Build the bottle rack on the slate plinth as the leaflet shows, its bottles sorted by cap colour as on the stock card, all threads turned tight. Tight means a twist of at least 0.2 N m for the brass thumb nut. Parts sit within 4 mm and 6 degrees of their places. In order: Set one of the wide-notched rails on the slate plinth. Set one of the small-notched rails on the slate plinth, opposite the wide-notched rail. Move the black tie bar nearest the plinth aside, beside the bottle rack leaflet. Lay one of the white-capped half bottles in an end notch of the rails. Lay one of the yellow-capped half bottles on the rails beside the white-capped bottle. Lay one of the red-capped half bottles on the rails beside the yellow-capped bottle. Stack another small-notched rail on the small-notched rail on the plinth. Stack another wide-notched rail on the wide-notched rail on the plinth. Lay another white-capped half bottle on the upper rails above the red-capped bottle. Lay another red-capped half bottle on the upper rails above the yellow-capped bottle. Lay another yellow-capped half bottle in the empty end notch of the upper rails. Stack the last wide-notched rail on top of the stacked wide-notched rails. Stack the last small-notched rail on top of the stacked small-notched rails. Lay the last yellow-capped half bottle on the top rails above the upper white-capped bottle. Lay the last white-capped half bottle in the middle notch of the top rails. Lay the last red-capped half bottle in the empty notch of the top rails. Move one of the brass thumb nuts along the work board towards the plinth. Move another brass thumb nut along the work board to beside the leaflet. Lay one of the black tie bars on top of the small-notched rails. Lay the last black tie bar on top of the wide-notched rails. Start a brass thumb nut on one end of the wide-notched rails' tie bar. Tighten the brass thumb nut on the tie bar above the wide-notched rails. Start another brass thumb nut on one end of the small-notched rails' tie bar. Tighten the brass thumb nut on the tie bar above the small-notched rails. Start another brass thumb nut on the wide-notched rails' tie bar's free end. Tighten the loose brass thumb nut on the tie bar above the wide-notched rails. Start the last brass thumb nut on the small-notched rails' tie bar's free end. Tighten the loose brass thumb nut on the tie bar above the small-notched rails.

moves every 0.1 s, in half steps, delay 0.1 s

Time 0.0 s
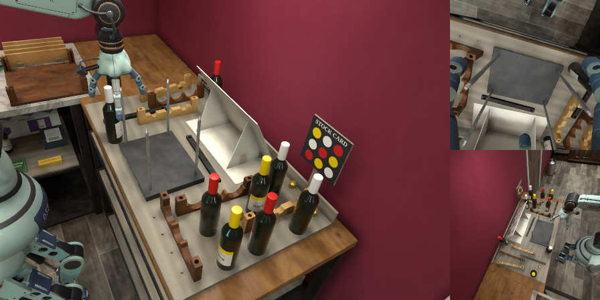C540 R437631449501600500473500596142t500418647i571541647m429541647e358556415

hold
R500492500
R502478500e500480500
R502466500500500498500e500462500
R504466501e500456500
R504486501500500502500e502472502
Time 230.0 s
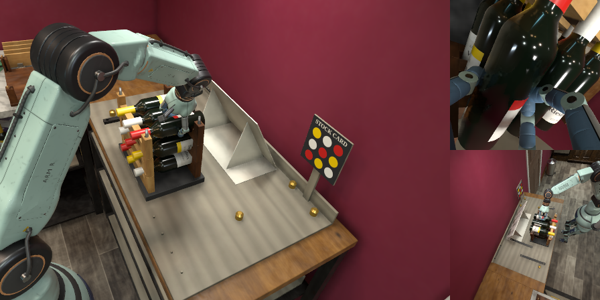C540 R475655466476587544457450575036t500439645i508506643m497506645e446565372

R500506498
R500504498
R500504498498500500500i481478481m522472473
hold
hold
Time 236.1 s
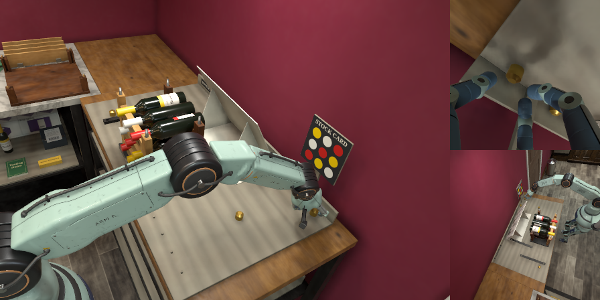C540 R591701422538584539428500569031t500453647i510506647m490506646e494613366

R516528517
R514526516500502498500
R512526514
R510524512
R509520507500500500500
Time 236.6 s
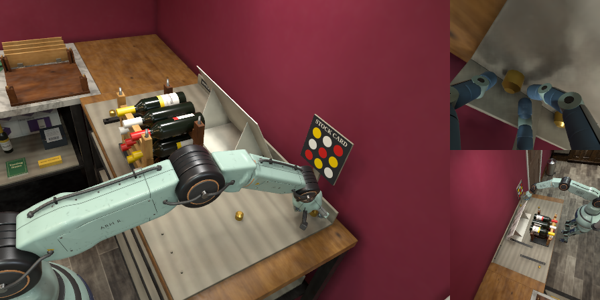C540 R594708426539584539429501570031t500453647i510506647m490506646e496623368

R507514505
R506508503
hold
R500500500i501500500
hold
Rt500505500i496497500m504498500
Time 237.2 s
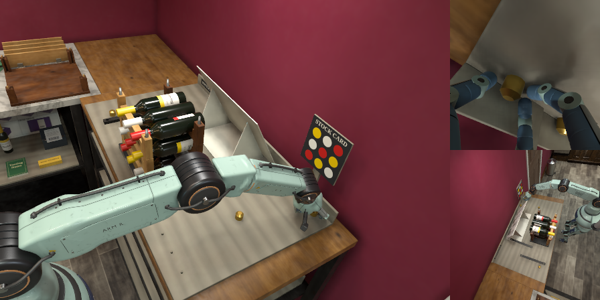C540 R595710427539584539429501570030t500453647i510506647m490506646e497627368

hold
Rt500505500i495497500m504498500
Rt500505500i496498500m504497500
Rt500505500m504498500
Rt500505500i497499499
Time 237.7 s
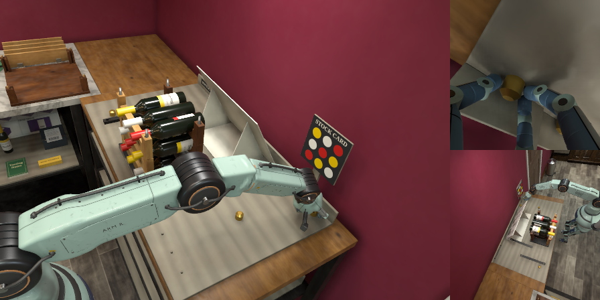C540 R595710427539584539429501570020t500461647i506503648m493503648e497627368

Rt500506500
Rt500506498i489495494m510495494
Rt500518494i475487482m524487482
Rt500528488i465481468m534481468
Rt500530487i464480464m536480464
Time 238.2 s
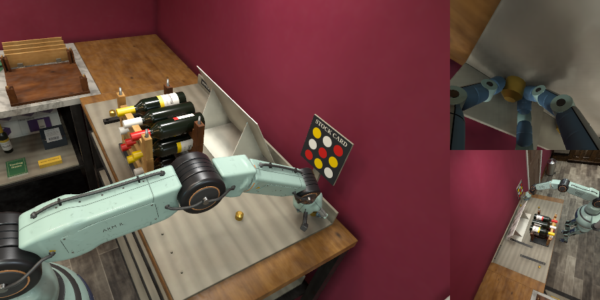C540 R595710427539584539429501570014t500466646i505501647m495502647e497627368

Rt500530487i463480463m537480464
Rt500531486i463480462m537480462
Rt500532486i464480462
Ri463479460m535480462
R500496500t500533485i462479459m536479461
R500476500
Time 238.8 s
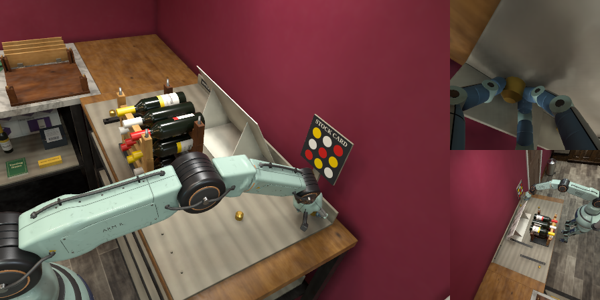C540 R595710427539584539429501570011t500466646i504501647m497501646e497627368

R496458501
R478454511503500507500
R456466521508502513500
R432482532515508519500
R411498537521514520500
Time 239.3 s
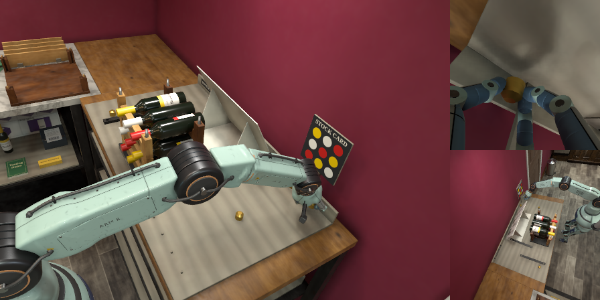C540 R589701430534584542430493571011t500466646i504501647m498501646e494615369

R401502535522520516500
R399500527517524511500
R394500520510526504500
R393502511500524498500
R390502503491520494500
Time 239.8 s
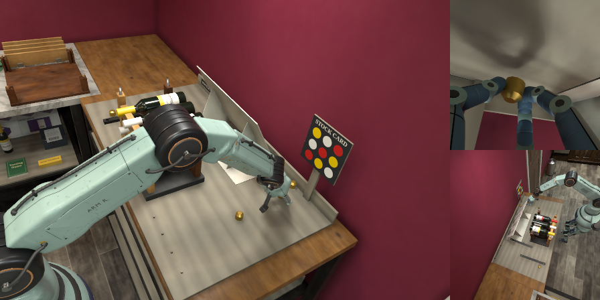C540 R562701438536580547447476581011t500466646i504501647m498501646e480594373

R391502499487514492500
R391504499485512490500
R391506497483510489500
R392508493483506491500
R394510493483504493500
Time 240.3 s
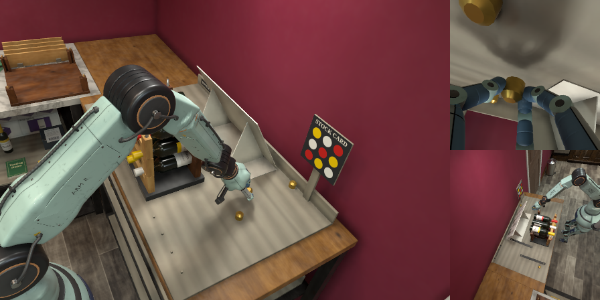C540 R533702437549581532456491590011t500466646i504501647m498501646e464581379

R399512496486500498500
R409516498488498502500
R439526499
R469532501497500504500
R490530500
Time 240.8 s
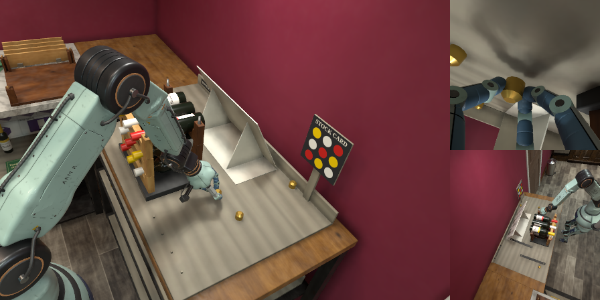C540 R511706436550583524456501590011t500466646i504501647m498501646e456579384

R498520502
R500510500
R500504500
hold
hold
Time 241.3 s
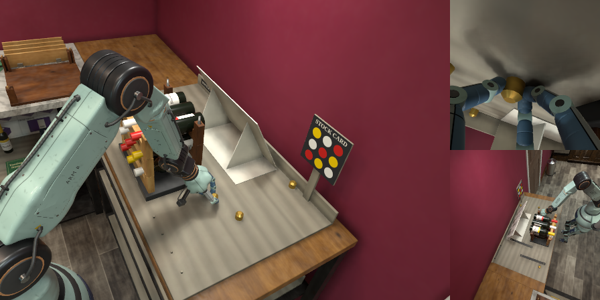C540 R510710436549584524457500590011t500466646i504501647m498501646e457581386

R500498500t500517494i478488483m521488484
R498498500t500501500i499500500m501500500
R498496498t500498500i502501500m498501500
R498496498t500496500i503501499m497501499
R498496500t500490500i512507499m487507499
R496494499t500480500i526516499m473515500
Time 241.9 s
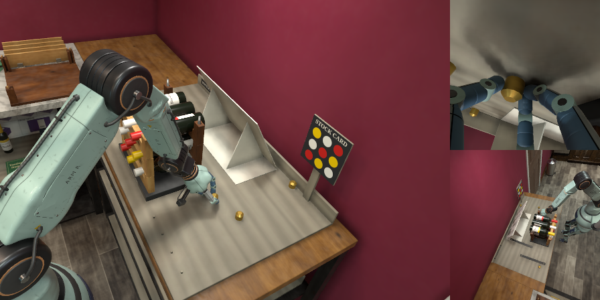C540 R510709436549584524457500590019t500462646i508503647m494503646e456580385

R492486497t500486501m475514501
R487478494t500497500m483510500
R479470491t500506500i509506500
R476462488t500509500i503502500m497502500
R476458488t500509500
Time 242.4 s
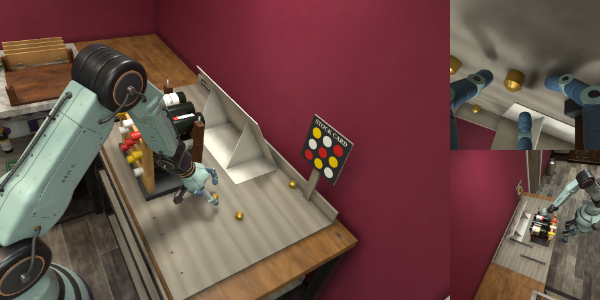C540 R507704434550584524457500590067t500451647i533519647m468519646e452575381

R479462491t500509500
R487478494
hold
hold
hold
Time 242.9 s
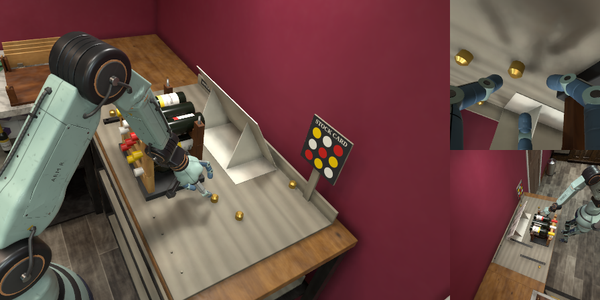C540 R503697432549584524457500590061t500461647i533519647m467519647e449570378

R527500508504496503500i499500500
R558498517509492506500t500506499i493496498m507496498
R581498523515494508500t500503500i498499500m501499500
R595498527519494509500t500507499i491495498m509495498
R599498530519496509500t500499501i502501501m498501501
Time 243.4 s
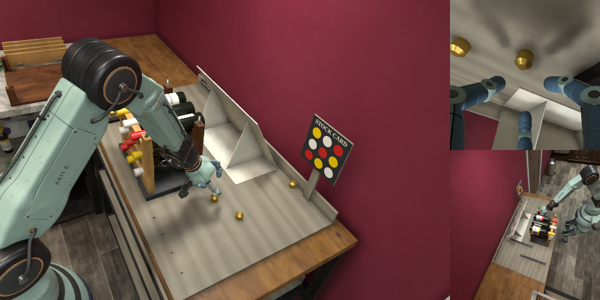C540 R516697437544584532453491588053t500465646i530517646m471517646e458575376

R601494530519496509500
R603492528517496509500
R603492528515496508500t500499500
R603492528511492506500
R601494524506490501500
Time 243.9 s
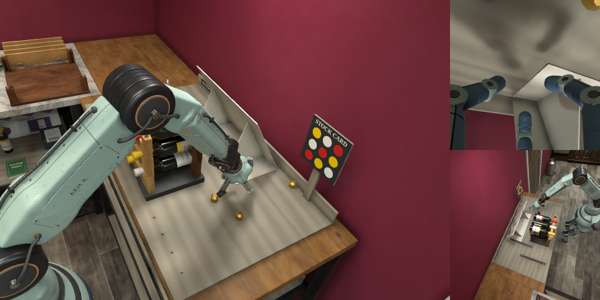C540 R542696444535582546451474583055t500464647i531518647m469518647e473587375

R602496522499486494500
R600496518494484489500
R601498516490486486500
R591502514490488484500
R566514516494494487500
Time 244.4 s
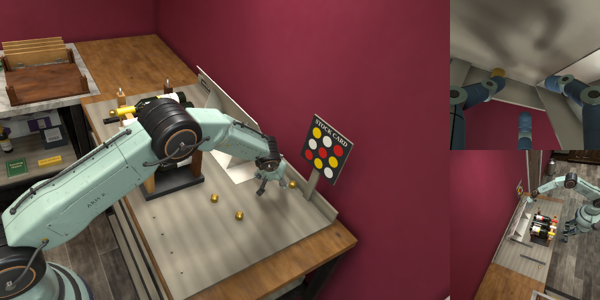C540 R569696449535582546439482577056t500464647i531518647m469518647e485606377

R542522517497498491500
R518516513
hold
hold
hold
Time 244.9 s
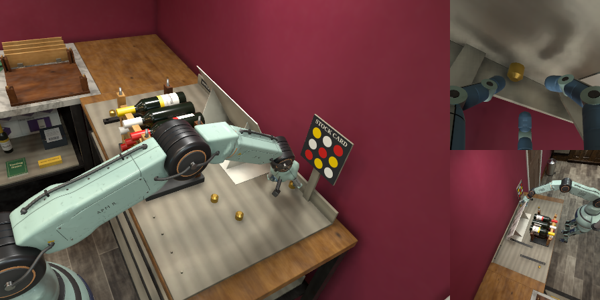C540 R577699452538581545437487576056t500464647i531518647m469518647e487614379

Rt500491500i492495500m508495500
Ri491495503m509495503
Ri491495502m509495502
Ri490494501m510494501
Ri488493499m512493499
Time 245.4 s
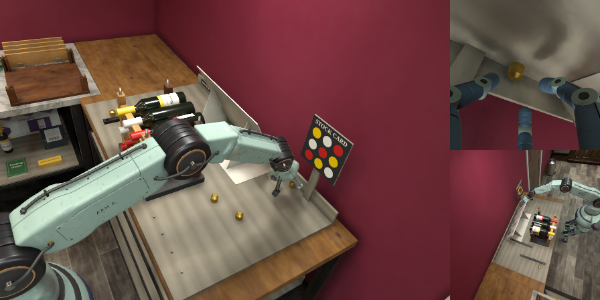C540 R577699452538581545437487576048t500456647i522513649m478513649e487613379

Ri488493498m512493498
hold
Ri495497498
Rm502499499
hold
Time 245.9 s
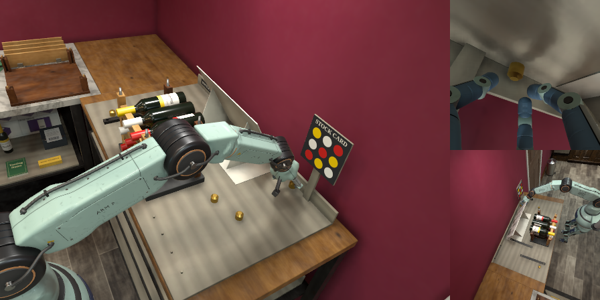C540 R577699452538581545437487576027t500455647i509505647m491505647e487613379

hold
R507512507
R512524514
R514530516
R514528516
R512526516
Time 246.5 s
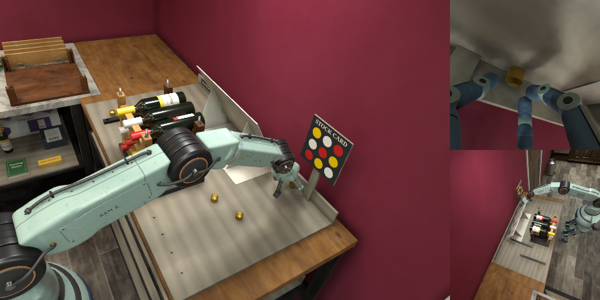C540 R580704455538581545437487576027t500455647i509505647m491505647e489623381

R512524514502500498500
R508518511
R507514507
R503508505500500500500
hold
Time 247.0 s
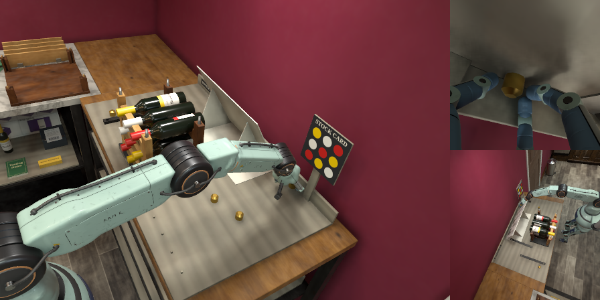C540 R582709458538580546437486576027t500455647i509505647m491505647e490631382

hold
hold
Rt500505500i496498500m504497500
hold
Rt500505500i496497500m504497500
Rt500505500
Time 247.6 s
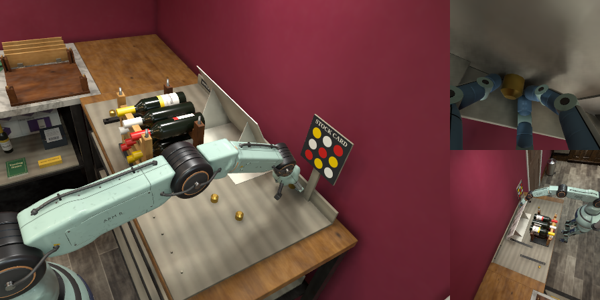C540 R582709458538580546437486576021t500460647i507503647m493503648e490631382

Rt500506500m503499499
Rt500501500
Rt500513496i482491488m518491488
Rt500526490i469483473m531483473
Rt500534484i462479459m539479459
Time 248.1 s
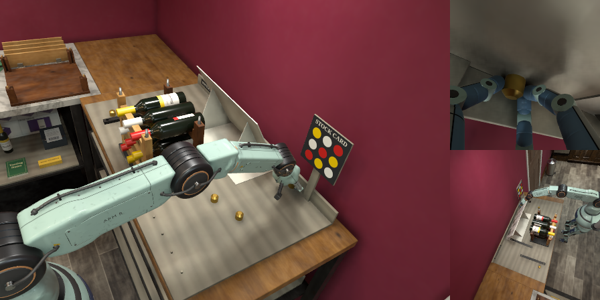C540 R582709458538580546437486576014t500465646i505501646m495501647e490631382

hold
Rt500528488i466483468m534482468
Rt500523492i470485475m530484475
Rt500523491m530484474
R500496500
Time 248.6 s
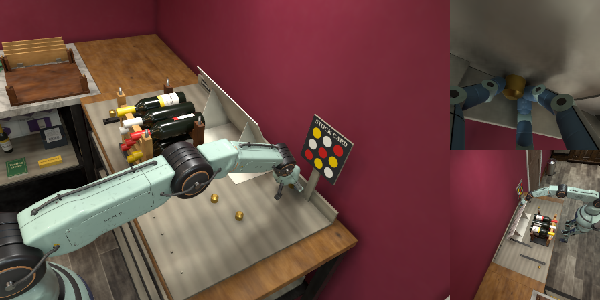C540 R582709458538580546437486576014t500466646i505501647m495502647e490631382

R500476500
R500450500
R500424500
R498414498498500500500t500525491i468483472m532482472
R491434493486496496500t500528488i465482467m534481466
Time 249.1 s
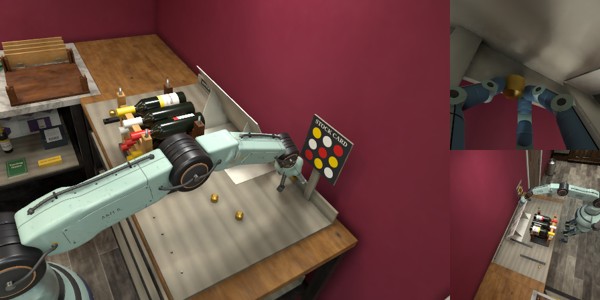C540 R582693458539581545437488576014t500466646i505501647m496502647e489622381

R484464487475494490500t500531486i463480462m537479462
R483494481467494481500t500533485i462480460m538479459
R483508477464496472500
R481514479467494468500
R480510483472490469500
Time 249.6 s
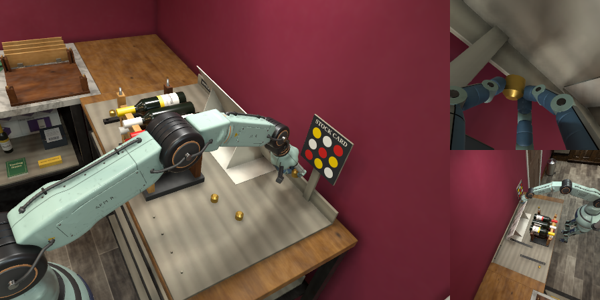C540 R578692452552581526434520572013t500466646i505501647m496502647e482610384

R476512484480486473500
R470514485487484478500
R455516487498480486500
R443518487507478495500
R443518487513484506500t500527489i466482468m534481468
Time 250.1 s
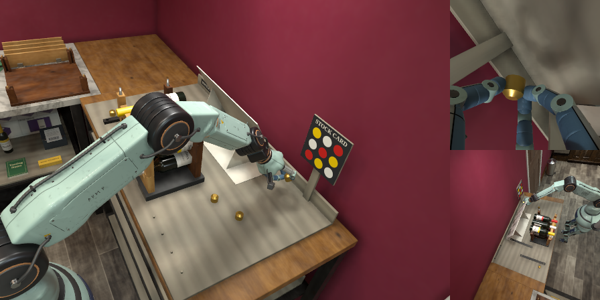C540 R568696449561573530428536559013t500466646i505501647m496502647e477599383

R451516490516492515500t500526489i467483469m533482469
R455514493518494517500t500529487i464481465m535480464
R459512493516494515500t500532485i461480460m538479459
R449512490519494519500
R429516485522492530500t500532485
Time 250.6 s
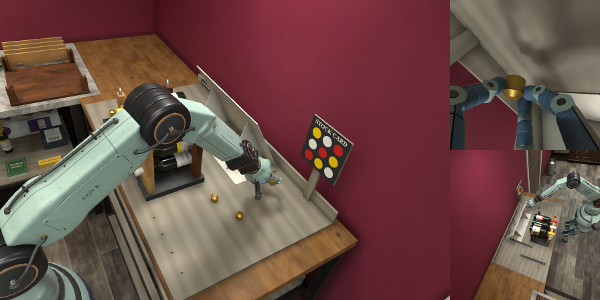C540 R553699447546575548420513558013t500466645i505501647m496502647e476592378

R418518483521490536500
R410520478512488538500
R417520477505486533500
R442526483499488522500
R473532492498494512500
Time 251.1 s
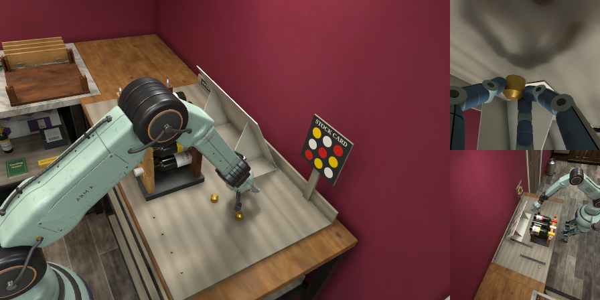C540 R533705442520580556415486550013t500466645i505501647m496502647e475588374

R492528497
R498520498
hold
R500502500
R500500500
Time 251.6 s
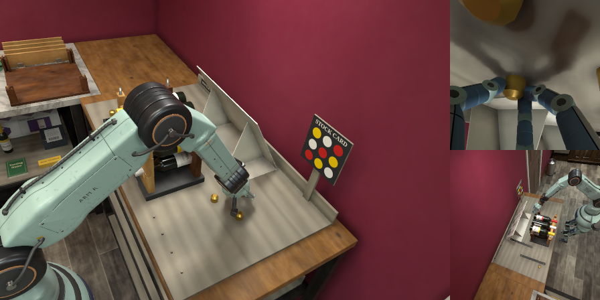C540 R533709442519581556415485550013t500466645i505501647m496502647e477590374

hold
Rt500523491i470484474m529483474
Rt500507498i490495494m510494494
R500498498t500499500i501501500m499501500
R500496498t500497500i502502500m497502500
R498494498t500496500i505503499m495503499
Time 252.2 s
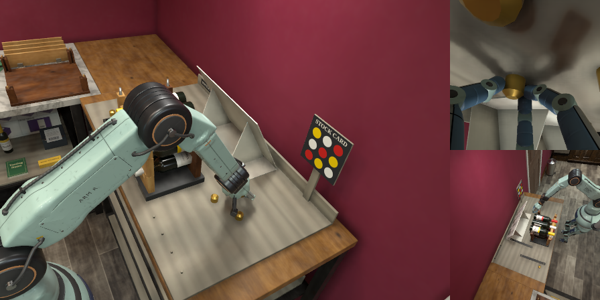C540 R533709442519581556415485550019t500464646i508503648m494504648e477590374

R498494498t500481500i524514499m476514499
R497492493t500479501i529518500m470517500
R494480485t500488501
R492462476t500501500
R490440474502500498500t500507500
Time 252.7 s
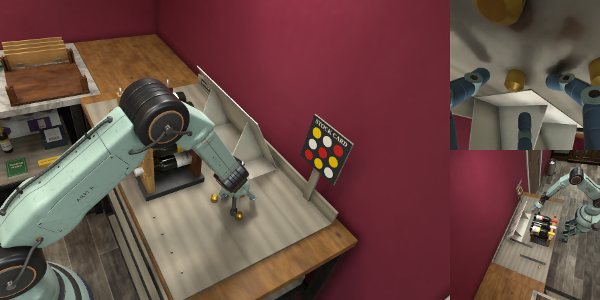C540 R532704439519580556415485550075t500446647i536520647m464520647e475585371

R489422482505502497500t500509500
R493408503509506493500t500509500
R497398522514510490500
R497396530516514488500
R499394530516514488500
